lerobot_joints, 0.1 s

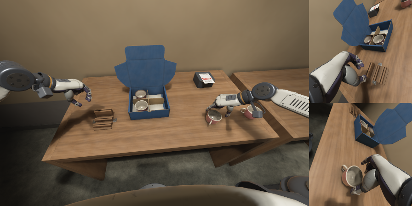R joints 50 86 -66 105 112 -47 -58, 456 -389 870, 8 -4 -100, 49 87 0, 60, tips 15 -5 125, 15 98 126, 6 44 74, -10 40 66, -22 39 59. L joints 76 75 -71 116 89 -59 0, 500 280 991, 0 0 -100, -76 64 0, 26, tips 15 -26 125, 24 -67 125, 6 -67 126, -10 -40 66, -22 -39 60. Torso joints 670. Base. Camera 127 -8 1378, 65 -7 -76, -10 -99 0
{"right_j1.pos": 49.8, "right_j2.pos": 86.3, "right_j3.pos": -66.1, "right_j4.pos": 105.3, "right_j5.pos": 111.6, "right_j6.pos": -46.6, "right_j7.pos": -57.7, "right_grip.pos": 63, "right_thumb_x.pos": 15.2, "right_thumb_y.pos": -4.6, "right_thumb_z.pos": 124.6, "right_index_x.pos": 14.9, "right_index_y.pos": 98.1, "right_index_z.pos": 125.6, "right_middle_x.pos": 6.2, "right_middle_y.pos": 43.6, "right_middle_z.pos": 73.8, "right_ring_x.pos": -9.9, "right_ring_y.pos": 40.2, "right_ring_z.pos": 66.0, "right_little_x.pos": -21.7, "right_little_y.pos": 39.4, "right_little_z.pos": 59.2, "left_j1.pos": 76.3, "left_j2.pos": 75.1, "left_j3.pos": -71.5, "left_j4.pos": 116.1, "left_j5.pos": 88.9, "left_j6.pos": -59.4, "left_j7.pos": 0.3, "left_grip.pos": 27, "left_thumb_x.pos": 15.2, "left_thumb_y.pos": -26.1, "left_thumb_z.pos": 124.7, "left_index_x.pos": 23.7, "left_index_y.pos": -67.0, "left_index_z.pos": 125.3, "left_middle_x.pos": 6.0, "left_middle_y.pos": -67.2, "left_middle_z.pos": 125.7, "left_ring_x.pos": -9.9, "left_ring_y.pos": -40.3, "left_ring_z.pos": 66.1, "left_little_x.pos": -21.6, "left_little_y.pos": -38.9, "left_little_z.pos": 59.8, "t1.pos": 670.2, "forward.pos": 0.0, "left.pos": 0.0, "turn_left.pos": 0.0}

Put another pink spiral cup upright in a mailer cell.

{"right_j1.pos": 48.3, "right_j2.pos": 85.9, "right_j3.pos": -67.1, "right_j4.pos": 105.3, "right_j5.pos": 109.8, "right_j6.pos": -43.2, "right_j7.pos": -55.4, "right_grip.pos": 68, "right_thumb_x.pos": 15.3, "right_thumb_y.pos": -7.9, "right_thumb_z.pos": 124.5, "right_index_x.pos": 15.7, "right_index_y.pos": 101.1, "right_index_z.pos": 125.5, "right_middle_x.pos": 6.2, "right_middle_y.pos": 43.2, "right_middle_z.pos": 73.4, "right_ring_x.pos": -9.9, "right_ring_y.pos": 40.3, "right_ring_z.pos": 65.9, "right_little_x.pos": -21.6, "right_little_y.pos": 39.4, "right_little_z.pos": 59.3, "left_j1.pos": 76.3, "left_j2.pos": 75.0, "left_j3.pos": -71.5, "left_j4.pos": 116.0, "left_j5.pos": 88.9, "left_j6.pos": -59.4, "left_j7.pos": 0.3, "left_grip.pos": 27, "left_thumb_x.pos": 15.4, "left_thumb_y.pos": -26.3, "left_thumb_z.pos": 124.7, "left_index_x.pos": 24.0, "left_index_y.pos": -66.6, "left_index_z.pos": 124.8, "left_middle_x.pos": 6.0, "left_middle_y.pos": -67.2, "left_middle_z.pos": 125.7, "left_ring_x.pos": -9.9, "left_ring_y.pos": -40.3, "left_ring_z.pos": 65.9, "left_little_x.pos": -21.4, "left_little_y.pos": -38.9, "left_little_z.pos": 59.8, "t1.pos": 670.2, "forward.pos": 0.0, "left.pos": 0.0, "turn_left.pos": 0.0}
